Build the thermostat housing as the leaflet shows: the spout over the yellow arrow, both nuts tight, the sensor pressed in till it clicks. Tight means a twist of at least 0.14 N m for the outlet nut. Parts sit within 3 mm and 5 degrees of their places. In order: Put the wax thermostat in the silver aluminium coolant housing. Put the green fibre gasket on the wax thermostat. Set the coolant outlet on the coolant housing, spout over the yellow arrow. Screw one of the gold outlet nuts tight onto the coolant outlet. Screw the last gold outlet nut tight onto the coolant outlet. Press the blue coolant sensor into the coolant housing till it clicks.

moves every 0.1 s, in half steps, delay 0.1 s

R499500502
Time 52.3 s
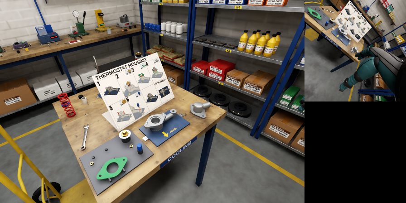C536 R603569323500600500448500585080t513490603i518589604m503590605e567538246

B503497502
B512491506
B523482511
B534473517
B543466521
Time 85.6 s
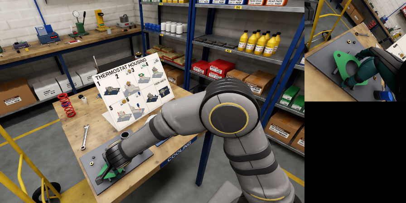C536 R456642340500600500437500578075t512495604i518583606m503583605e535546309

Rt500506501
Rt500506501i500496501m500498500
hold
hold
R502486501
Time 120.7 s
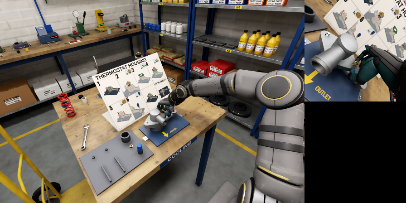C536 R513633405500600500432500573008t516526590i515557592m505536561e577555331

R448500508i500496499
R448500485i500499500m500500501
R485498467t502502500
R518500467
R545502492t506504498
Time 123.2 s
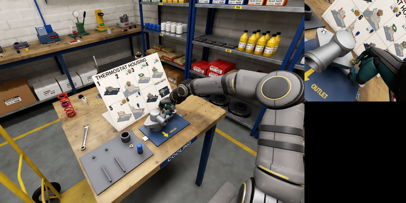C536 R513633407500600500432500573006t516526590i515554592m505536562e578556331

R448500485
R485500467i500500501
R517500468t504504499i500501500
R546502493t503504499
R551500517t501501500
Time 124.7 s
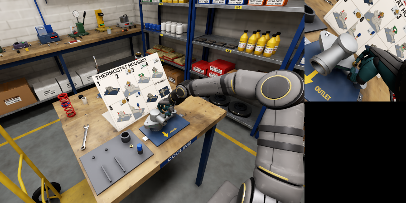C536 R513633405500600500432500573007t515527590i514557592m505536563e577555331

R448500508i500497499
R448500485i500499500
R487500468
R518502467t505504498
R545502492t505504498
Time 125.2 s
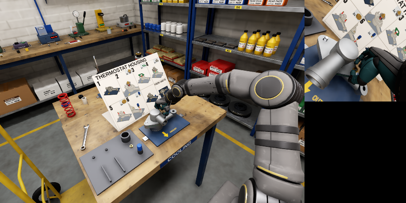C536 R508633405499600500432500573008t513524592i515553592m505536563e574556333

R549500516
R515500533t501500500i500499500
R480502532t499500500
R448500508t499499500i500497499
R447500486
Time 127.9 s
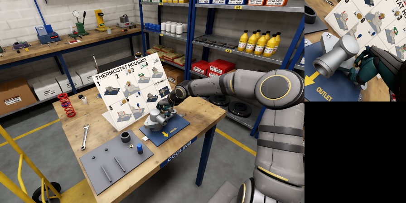C536 R512632404500600501432500573009t515526590i515559593m505536563e577555330

R447500510i500496499
R448500485i500499500
R485498467t501502500
R518500467t504504499
R549502493
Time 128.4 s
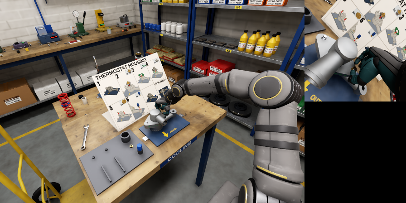C536 R507632405500600500432500573009t513523591i515553592m505536563e573556332

R551500517
R517500534t500500499
R478502531t499500500i500494498e487524529
R448500508
R450500486i500499500
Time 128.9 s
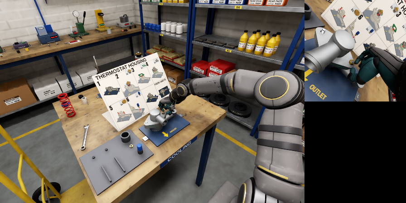C536 R512633407500600500432500573006t515526590i515554592m505536563e576557332

R487500468t502502499
R520500468t505504498
R547502492t504504498
R549498516t501502500
R517502534t500500501i500498499
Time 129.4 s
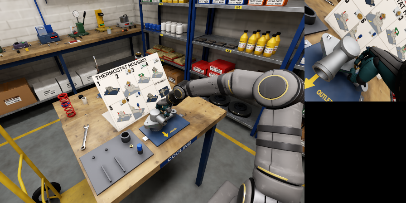C536 R510632403500600501432500573008t515525590i515555593m505536563e576555330

R478502531i500494498
R448500508
R451500484
R485500467t501503499i500501500
R522502469t504505498i500501500
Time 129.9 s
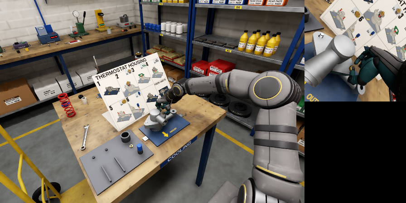C536 R508632407501600500432500573011t511521592i515553592m505536563e573557333

R551502494t502505498
R551498517t501501499
R517500534i500497499
R478502531i500494498
R446500507
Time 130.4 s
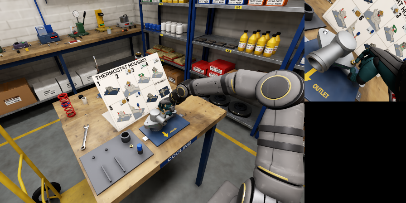C536 R513632405500600501432500573008t515526590i514558593m505536563e577556331

R447500486i500499500
R477498476t501503500
R501500484e509492489
R519502493t501503499
hold
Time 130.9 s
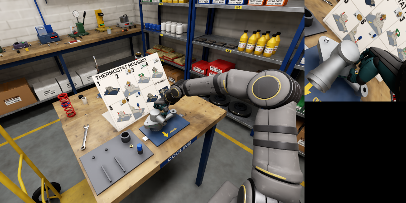C536 R507633405500600500432500573007t515525591i515553592m505536563e573555332

hold
hold
hold
R503498507t500499500i500501500
R507498511499496502500
R507498511497494501500
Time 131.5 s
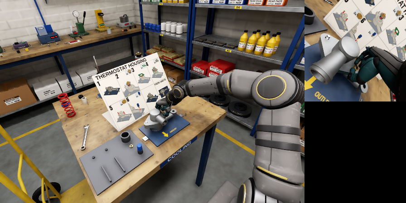C536 R509633405500600500432500573006t515526590i515553592m505536563e574555332

R505500508499492502500t499502500i500497500
R501498503500496500500t500505500i501495500
R500500500500500500500
Rt500498500i501495500
R500502500500508500500i500499500
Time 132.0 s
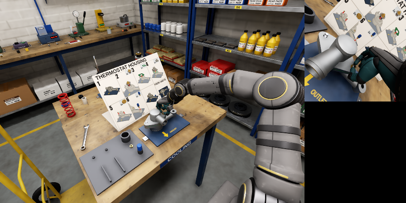C536 R510632406500600500430500571004t515527591i515551592m505536563e577557333

R500502500500524500500t501506496i501493496m500500499
R501502498498546499500t501514492i502487491m500500497
R501500498498566499500t502519490i503483488
R501500498501578498500t502517490m500500497
R501498498501580498500t503518490i502482488m500500497
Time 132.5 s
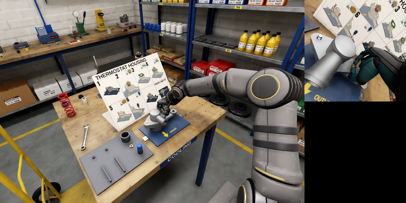C536 R510633406500600499447501584002t514528590i517549591m505536560e568552329

R501498498503570499500t502514493i501486492m500500498
R500498500t501505498i501495498m500500501
R500498500502514501500t500499500i500500499
R499498502500492500500t500498500i499501500
R499500502500478500500t500497500i499502500
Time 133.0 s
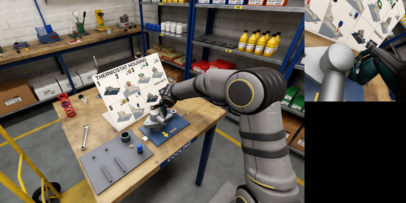C536 R510633406500600500485500599002t513528590i517549592m505536559e554547323

R499502502500458500500i500502500
R498502499500436500500e576520533
R500502500498410499500t501500500i500503500m500500501
R499500502499394502500i499503500
R499498502498382503500
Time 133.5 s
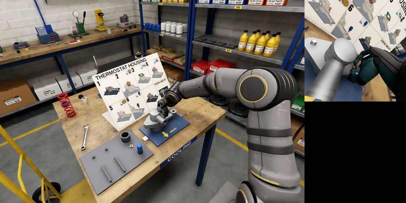C536 R510633405501600499453501588006t514525590i517551591m505536560e564550327

R500496504500380504500
R502496504500390504500i500502501
R501498503500406504500i500501501
R500500500501438503500t500501500i500499500
Ri500499500m500500501
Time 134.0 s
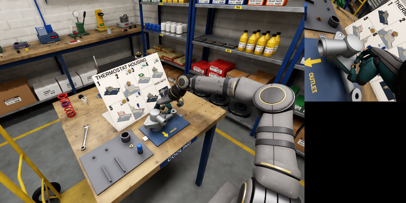C536 R510632406501600500404501527007t514525590i516554591m505536560e584573342

R501500498500490500500t500500501i499499500m500500502
Rt500499500i499500500
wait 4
R497500501
hold
hold
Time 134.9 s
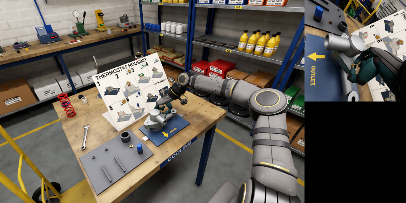C536 R510633406500600500401500513007t514525590i515554591m505536562e584577344

hold
R500498500500498500500
R500498500500496500500t500502500i500497500
Rt500505500i500495500
hold
Rt500499500i500495500
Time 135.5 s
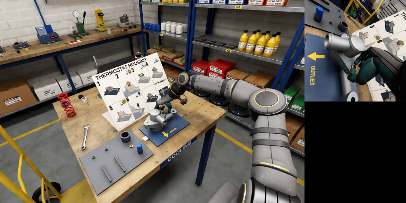C536 R509632406500600500401500512005t514526590i515551592m505536562e583577344

R498500499500502500500i500499500
R500500500500504500500t501506497i501493496m500500499
R500500500500508500500t502514492i503487491m500500497
R502500501500524500500t503519489i504484488
R502500501500540500500m500500497
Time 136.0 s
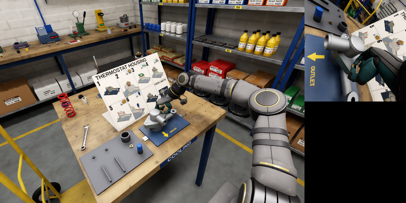C536 R509632406500600500401500514003t514527590i515548591m505536561e583577344

R502500501500554500500t503520489i504482488m500500497
R502500501500558500500e497444467
R502500501500560500500m500500497
R503502502500558500500
R502502501500558500500
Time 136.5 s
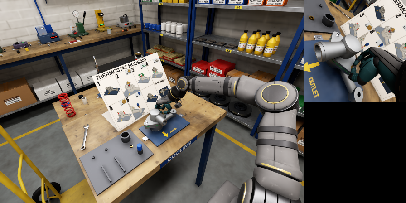C536 R509632406500600500412500547002t513528590i516549592m505536557e583567338

R502502501500558500500i504482487m500500498
R502502501500558500500
R502502501500556500500
R503502499501552498500m500501499
R504502500501550498500
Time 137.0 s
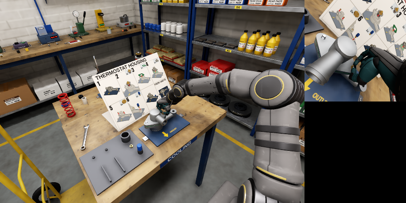C536 R509632406500600500438500579002t512528590i515549592m505536554e572554330

R504502500498546499500
R504502500498542499500
R504502500498538499500
R504502500501536498500
R506502501501532498500t509519488
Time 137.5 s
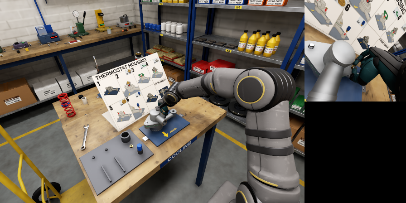C536 R509632406500600500466500594003t510528591i516549592m505537553e559548324

R506502501500528500500
R506502501500520500500
hold
hold
hold
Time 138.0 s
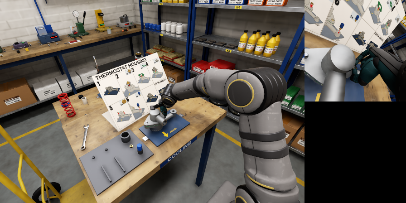C536 R509632406499600500483499599003t509528590i516549592m505537553e554547322

Rt511520488
hold
R502500501500500500500
hold
hold
hold
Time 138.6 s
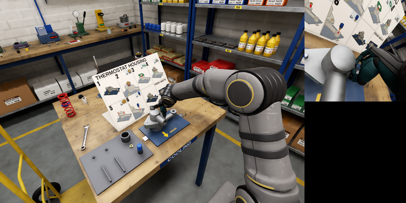C536 R509632406499600501483499599003t513527591i516549593m505537553e554547322

R502500501500500500500
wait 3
Rt506515492i503487491
R504500500t502505498i501496498
R508502502499502497500t500499500i500501500
Rt500498500i500502500
R506502501i500503500
R503500499498500499500t499497500i500503500
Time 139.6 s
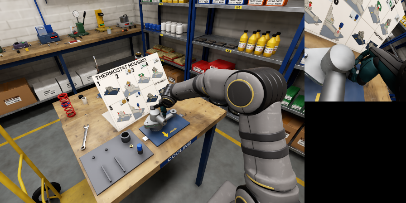C536 R510632406500600500484499599005t513526591i515550593m505537553e553547322

R500500500t499495500i499506500m500500502
Rt500497500m500500505
Rt501499500i499503499m500499506
Rt502501500m500499506
R500500500m500500504
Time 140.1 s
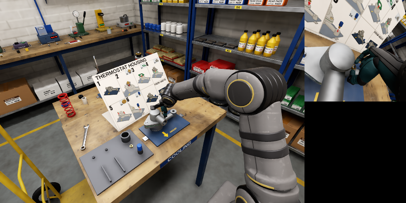C536 R510632406500600500484500599012t513522591i514556593m505537556e554547323

Rm500500503
hold
R500498500
R500494500t500499500
R500482500
R498466499500498500500
